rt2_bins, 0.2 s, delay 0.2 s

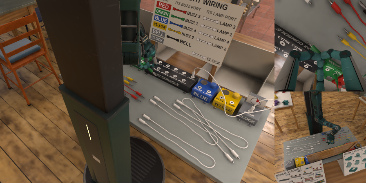R 326 76 91, 9 -6 -99, -7 100 -7, 0, tips 0 -6 134, 8 5 138, -8 5 137. Base. Camera -417 -411 781, 57 43 -70, 60 -80 1

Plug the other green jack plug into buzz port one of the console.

0 137 128 140 152 126 118 236 128 129 127 127 127 127 129 127 127 128 128 128
